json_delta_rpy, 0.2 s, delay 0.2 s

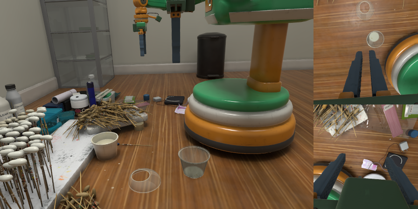R 397 -227 325, 0 -1 -100, 0 -100 1, 80. L 253 315 365, 0 0 -100, 0 -100 0, 13. Camera 268 829 428, 7 -94 -33, -100 -6 -4

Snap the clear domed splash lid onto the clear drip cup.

{"left": {"position": {"x": 5.0, "y": -0.5, "z": -8.9}, "rotation": {"roll": -2.5, "pitch": 0.5, "yaw": 3.9}}}
